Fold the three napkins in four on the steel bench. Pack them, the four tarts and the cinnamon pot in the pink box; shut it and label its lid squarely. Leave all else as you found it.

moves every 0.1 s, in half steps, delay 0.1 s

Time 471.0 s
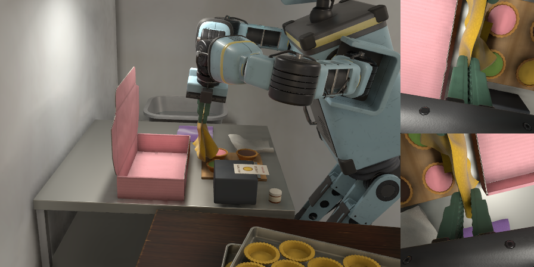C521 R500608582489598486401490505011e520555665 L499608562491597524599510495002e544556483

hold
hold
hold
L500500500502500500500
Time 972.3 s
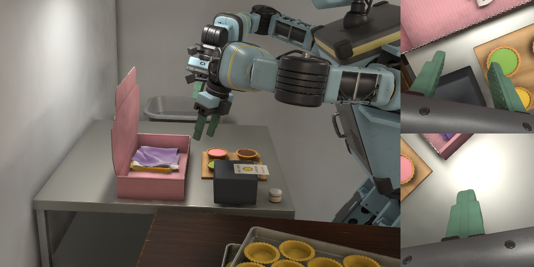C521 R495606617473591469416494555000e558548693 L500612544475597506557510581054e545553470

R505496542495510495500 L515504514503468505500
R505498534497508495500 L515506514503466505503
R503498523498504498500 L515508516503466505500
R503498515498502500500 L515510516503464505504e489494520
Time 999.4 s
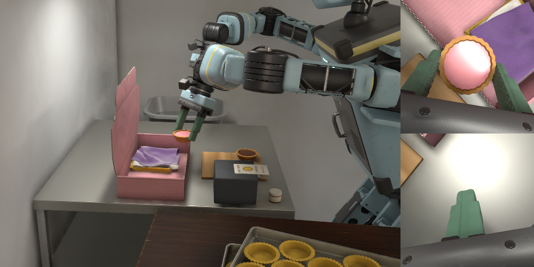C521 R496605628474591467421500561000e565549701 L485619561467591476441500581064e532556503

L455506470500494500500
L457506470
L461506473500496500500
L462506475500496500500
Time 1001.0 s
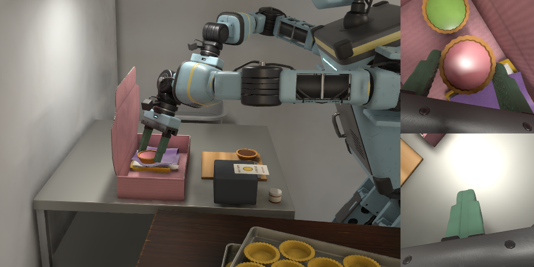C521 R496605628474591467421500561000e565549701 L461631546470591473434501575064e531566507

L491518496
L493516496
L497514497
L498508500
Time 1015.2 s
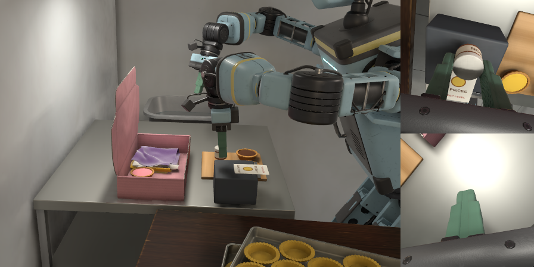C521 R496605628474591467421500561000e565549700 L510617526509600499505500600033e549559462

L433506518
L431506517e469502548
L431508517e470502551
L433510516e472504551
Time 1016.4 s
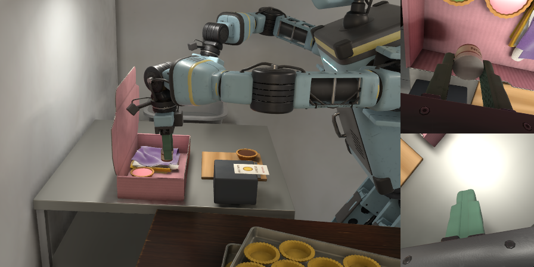C521 R496605628474591467421500561000e565549700 L476624534509600500505500600033e534563490

L485528503
L485528503
L485528503
L487528503
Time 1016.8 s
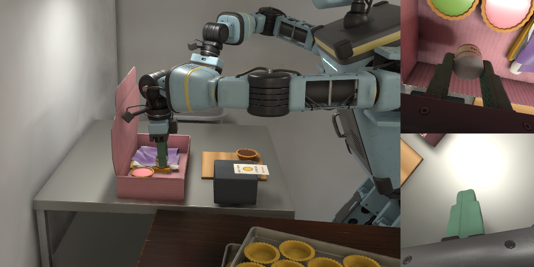C521 R496605628474591467421500561000e565549700 L472629535509600500505500600033e533567494

L491524502
L494520501
L494516499
L496512501
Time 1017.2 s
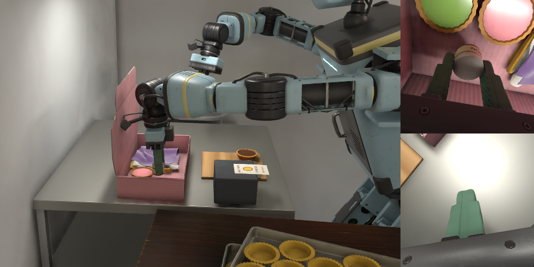C521 R496605628474591467421500561000e565549701 L470635536508600500505500600033e533570498

hold
L500502502
hold
hold
L500504500
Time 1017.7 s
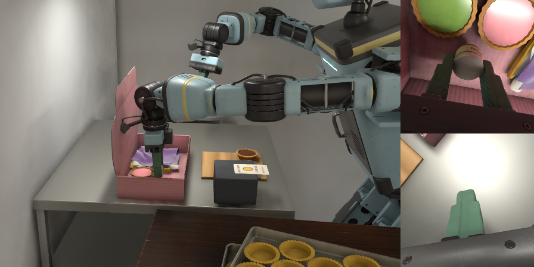C521 R496605628474591467421500561000e565549701 L470636536508600500505500600033e532571499

L498506500
L498508500
L498510500
L496512499
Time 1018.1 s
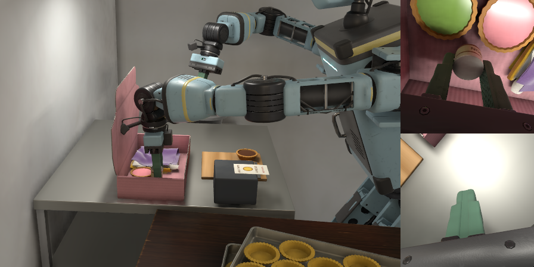C521 R496605628474591467421500561000e565549701 L469638536508600500505500600033e532571499

L496510499
L496508499
L496508499
L498508502
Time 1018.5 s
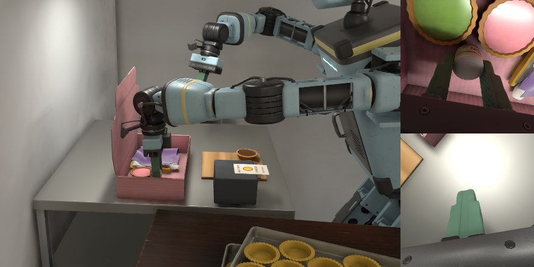C521 R496605628474591467421500561000e565549701 L469640536508600500505500600033e532573501

L500506502
L498506500
L498506500
hold
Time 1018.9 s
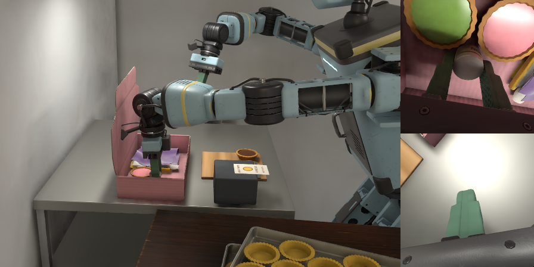C521 R496605628474591467421500561000e565549701 L468642536508600500505500600033e532574502

L500502500500500500507
hold
hold
hold
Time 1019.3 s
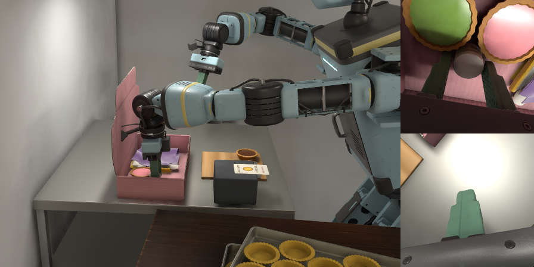C521 R496605628474591467421500561000e565549701 L468642536508600500505500600040e532574502

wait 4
L500496500
L500492500
L500488500
L500486500
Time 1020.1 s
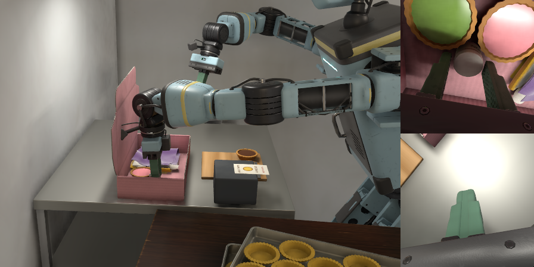C521 R496605628474591467421500561000e565549701 L468641536508600500505500600040e532574502

L500484500
L502482500
L502480500
L500478500500500500503e498482498
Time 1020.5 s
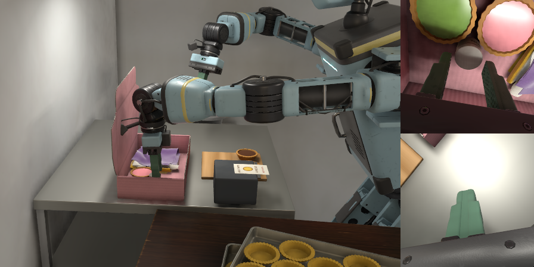C521 R496605628474591467421500561000e565549701 L468637536508600500505500600040e532572501

L502476500
L505472503500498500500
L509468504500496500500
L513468507500496498505
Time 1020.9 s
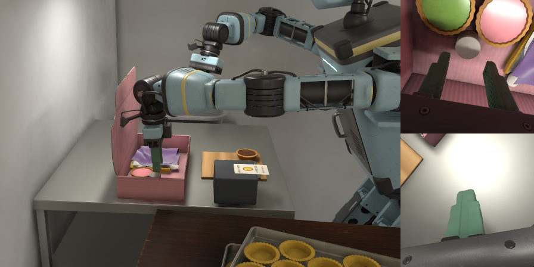C521 R496605628474591467421500561000e565549701 L469631536508600500503500600043e532568499

L516466510500494498500
L518468512500492500500
L520472513500492500500
L521478515500492500508
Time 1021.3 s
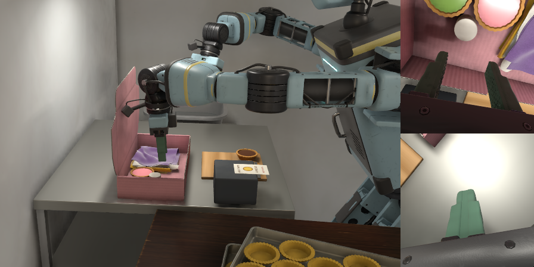C521 R496605628474591467421500561000e565549701 L473624539508600500498500600048e533564495

L525486518500492498500
L530490521500492498506
L539492527500490498500e505486485
L546492531500488498505
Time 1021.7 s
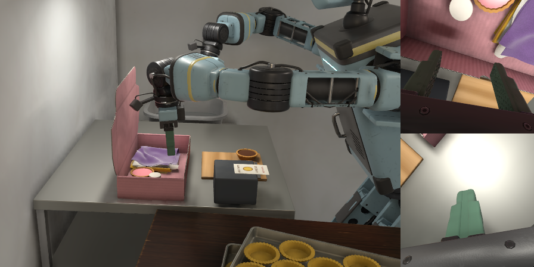C521 R496605628474591467421500561000e565549701 L478621542509600501492500600062e533563493

L551492536500486498500
L555494539500486498506
L558494542500486498500
L560494542500484498506
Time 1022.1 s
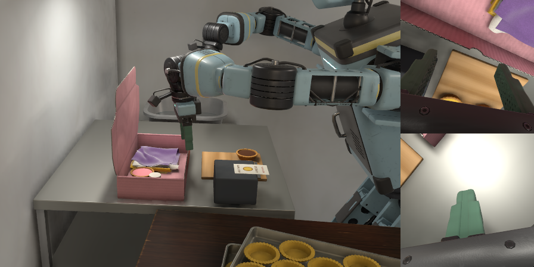C521 R496605628474591467421500561000e565549700 L492620551510599502481500598073e535561489

L560496542500484498500
L558496542500486498505e500490502
L555498539501488496500
L552498534501488496500
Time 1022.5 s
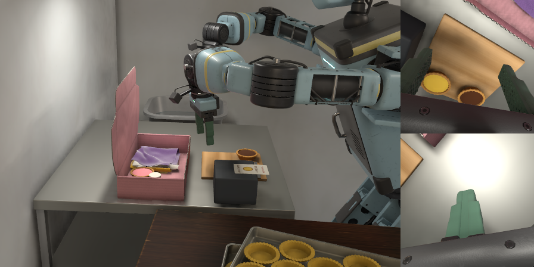C521 R496605628474591467421500561000e565549700 L503619559510599503471500596084e535560489

L550502534500488498500
L548508531500488498500
L548512531500488498500
L550514532500488498500
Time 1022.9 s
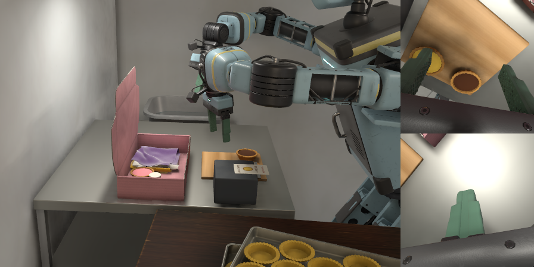C521 R496605628474591467421500561000e565549701 L514620566512599504462500593084e534559491

L550518532502488500500
L548522531502488500500e497500512
L545524528500488498500e497502516
L543522526500488498500
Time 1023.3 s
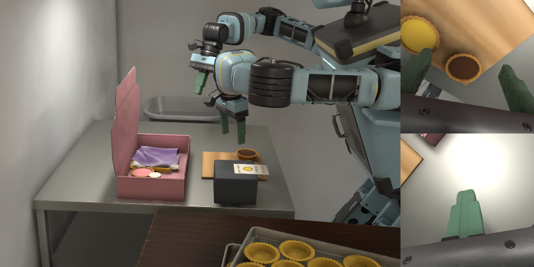C521 R497605628474591467421500561000e565549701 L525624573511599506454500589084e534561493

L538522523500490498500
L533518519500492500500
L524514513500494500500
L516510510
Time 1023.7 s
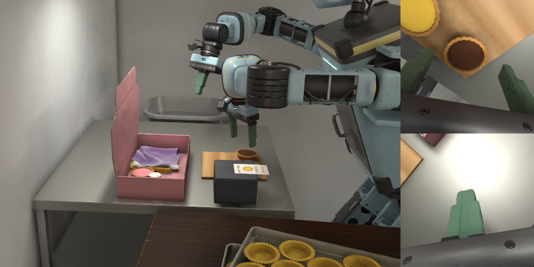C521 R496605628474591467421500561000e565549700 L533628578512599507447500585084e533563497

L509506506
hold
hold
hold
L500506500500498500500
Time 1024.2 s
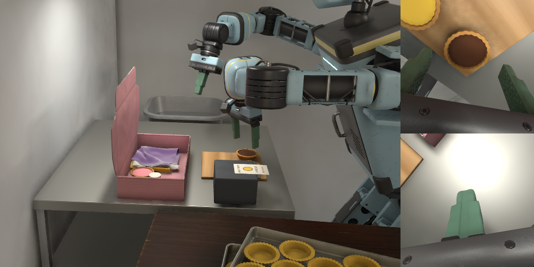C521 R496605628474591467421500561000e565549700 L534629578512599507447500585084e533563498

L500512500500496500497
L502518500
L502520500500498500500
L502522500500498500500
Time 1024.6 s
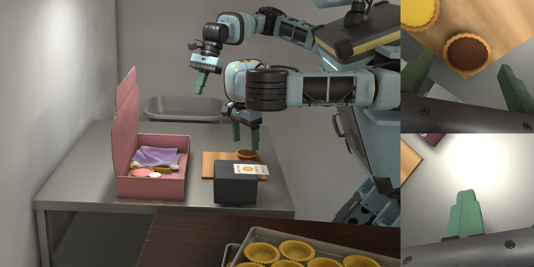C521 R496605628474591467421500561000e565549700 L535633578512599507445500584081e533565498

L502524502500496500500
L502522502
L502520502500498500496
L502518500
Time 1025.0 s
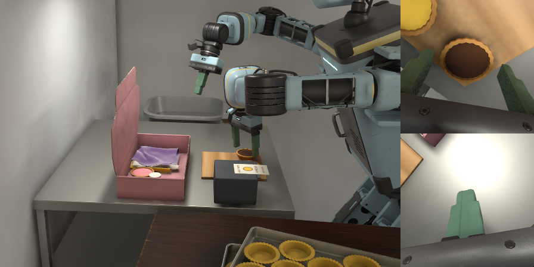C521 R496605628474591467421500561000e565549700 L535637579512599508444500583078e532568498

L502518500
L500516500
L500512502
hold
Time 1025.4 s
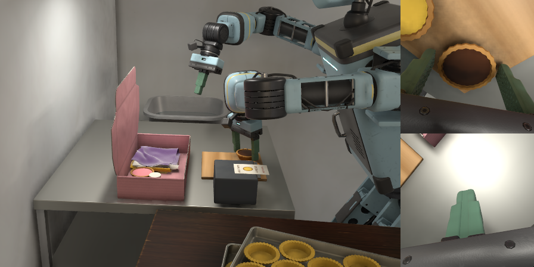C521 R496605628474591467421500561000e565549700 L535641579512599508444500583077e533570499

L500500500500500500497
L500500500500500500497
L500500500500500500497
L500500500500500500497
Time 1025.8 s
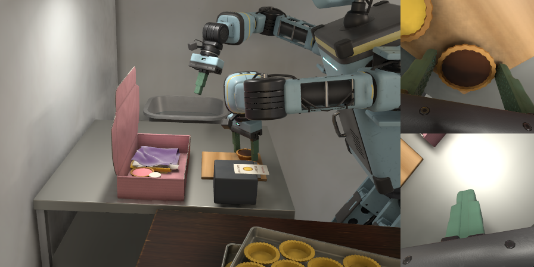C521 R496605628474591467421500561000e565549700 L535641579512599508444500583071e532570499

L500500500500500500496
hold
L500500500500500500497
hold
L500500500500500500497
hold
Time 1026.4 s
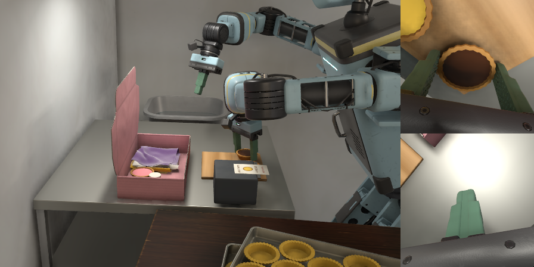C521 R496605628474591467421500561000e565549700 L535641579512599508444500583065e532570499

hold
L500496500
L500492500
L500488500
L500490500
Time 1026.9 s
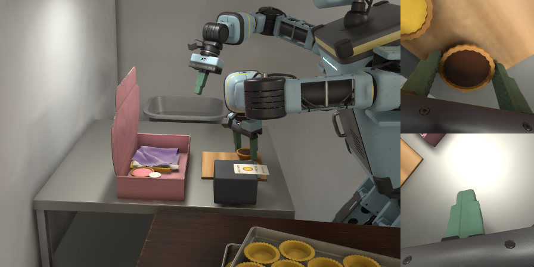C521 R496605628474591467421500561000e565549700 L535639579512599508444500583064e532570499

Le498490500
hold
hold
hold
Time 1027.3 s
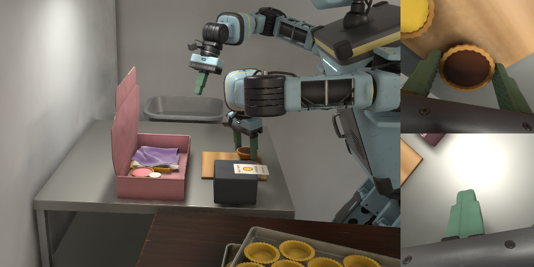C521 R496605628474591467421500561000e565550701 L535639579512599508444500583064e532569499

hold
R500500500 L500496500
L500492500
L500488500
L500486500
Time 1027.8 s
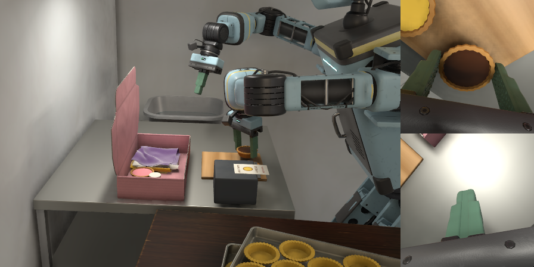C521 R496605628474591467421500561000e565549701 L535638579512599508444500583064e532568499

L500484500
L500486500
L500488500
L500492500
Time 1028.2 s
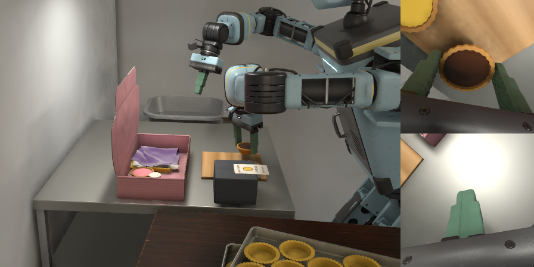C521 R496605628474591467421500561000e565549701 L535635579512599508444500583064e532566498

L500496500
hold
hold
L498492500
L496484499
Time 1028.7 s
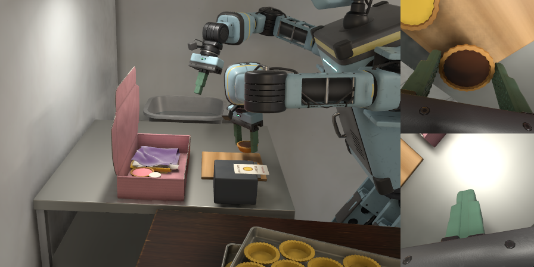C521 R496605628474591467421500561000e565549701 L535634579512599508444500583064e532566498

L493478496
L491476494500498500500
L488474491
L486474491
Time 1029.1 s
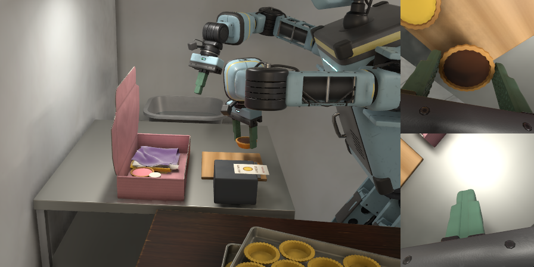C521 R496605628474591467421500561000e565549701 L534630578511599508443500582064e532564497

L484474490500498500500
L482474490
L480480489500496500500
L478484487
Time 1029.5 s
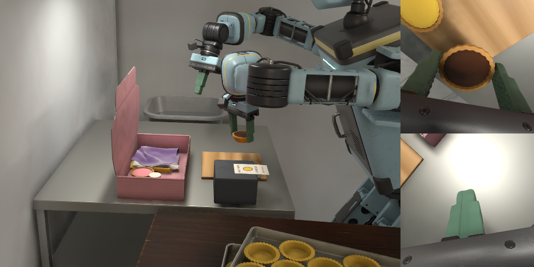C521 R496605628474591467421500561000e565549701 L530624576511599508442500581064e533561495

L475488484500498500500
L471490483500496500500e505488487
L466494478500494500500
L459494474500494500500
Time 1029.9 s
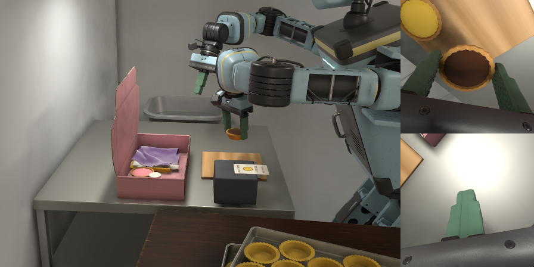C521 R496605628474591467421500561000e565549700 L524621573511599508439500580064e534559492

L453496471500494500500
L451494471502494500500
L450494468500494500500
L450496466500494500500
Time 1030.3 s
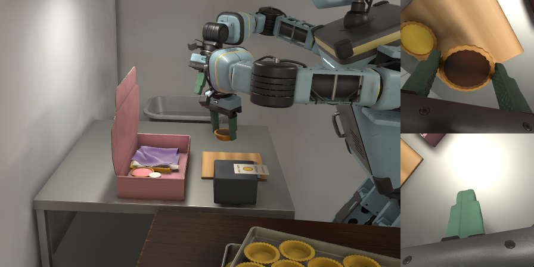C521 R496605628474591467421500561000e565549700 L515620567511599509436500577064e535560489

L450498468500494500500
L452500469500494500500
L451500471500494502500
L449500470
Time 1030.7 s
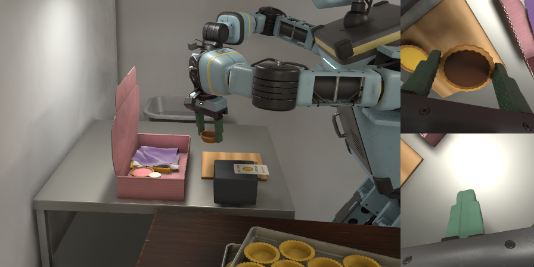C521 R496605628474591467421500561000e565549700 L504620560511599510433500574064e536560487

L446502468500496500500e497498505
L444504467500496500500
L444504467500496500500
L447504470500496500500
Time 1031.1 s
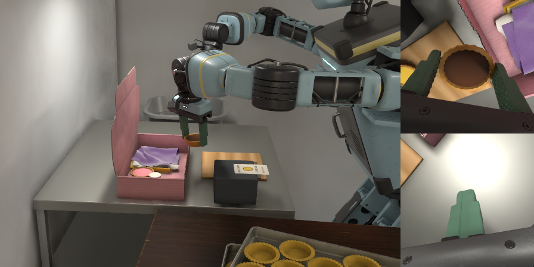C521 R496605628474591467421500561000e565550701 L492620553510599510431500572064e535561487

L451508471500496502500
L457508474500496502500
L465506480
L476508487500498500500
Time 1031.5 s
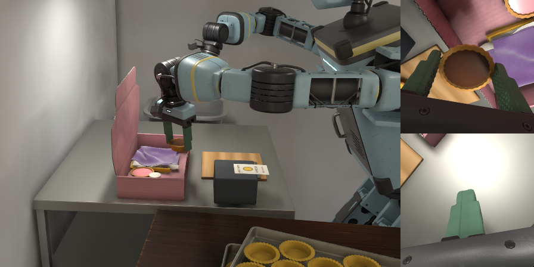C521 R496605628474591467421500561000e565549701 L481622547510599510428500570064e534563491

L486510491500498500500
L491514494
L493518494
L495522495500498502500
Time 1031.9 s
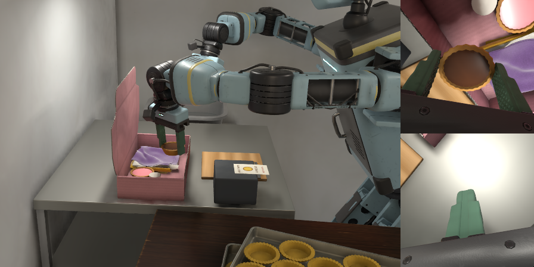C521 R496605628474591467421500561000e565549701 L478624545510599510428500569064e534565492

L495522495
L495524497500498500500
L495526497
L497526497e499506504
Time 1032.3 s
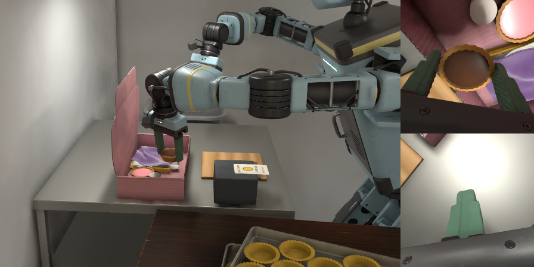C521 R496605628474591467421500561000e565549701 L477629544509599510427500568064e534567492

L497522497
L498518500
L498516500
L498510500
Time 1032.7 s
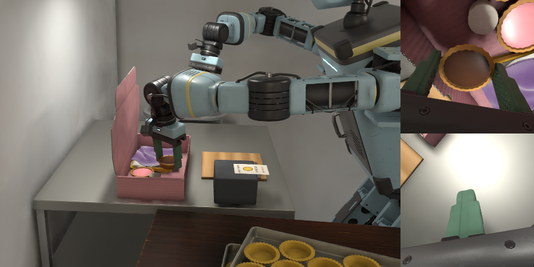C521 R496605628474591467421500561000e565549701 L476634544509599511427500568064e533569493

L500506500
hold
hold
hold
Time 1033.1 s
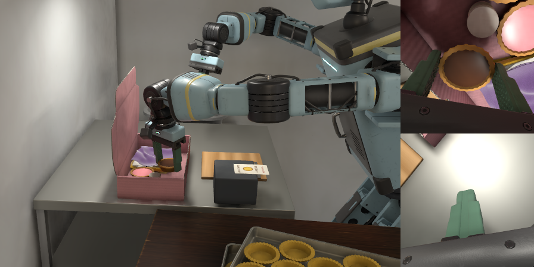C521 R496605628474591467421500561000e565549701 L476635544509599511427500568064e533570493

L500502500
L500506500
L502510500
L502512500
L502512500
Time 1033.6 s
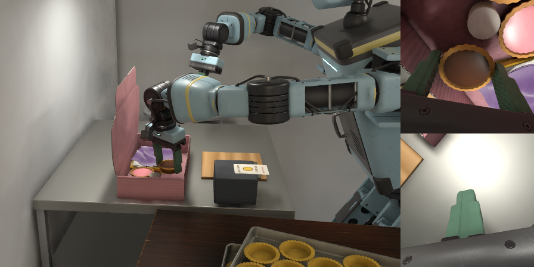C521 R496605628474591467421500561000e565549701 L476637544509599511427500568064e533570493

L500512500
L500512500
L500512500
L500510500
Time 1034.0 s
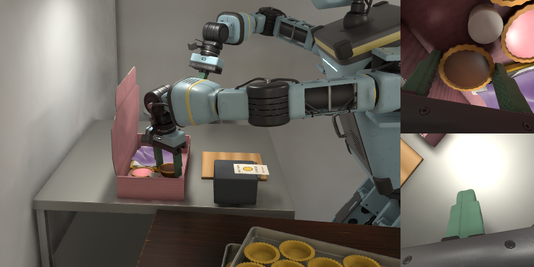C521 R496605628474591467421500561000e565549701 L476640544509599511427500568064e534572494

L500508500
L500508500
L500508500
L500506500
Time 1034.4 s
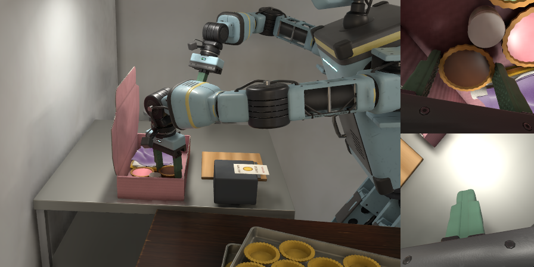C521 R496605628474591467421500561000e565549701 L476642544509599511427500568064e534573494

L500506500
hold
L500502500500500500509
hold
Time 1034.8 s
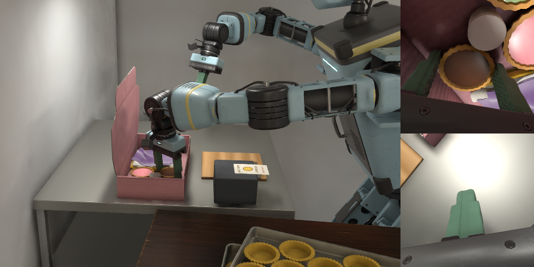C521 R496605628474591467421500561000e565549701 L476643544509599511427500568064e534574494

hold
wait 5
L500498498
L498492498
L498488498
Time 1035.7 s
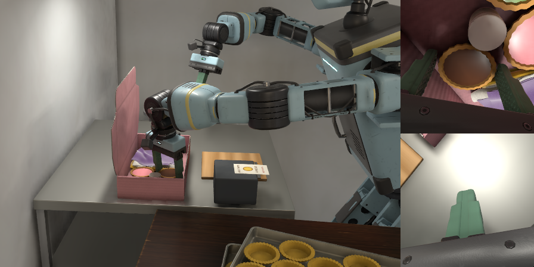C521 R496605628474591467421500561000e565549701 L476642543509599510427500568073e534574494

L498484498
L498482498
L498480498
L498478500
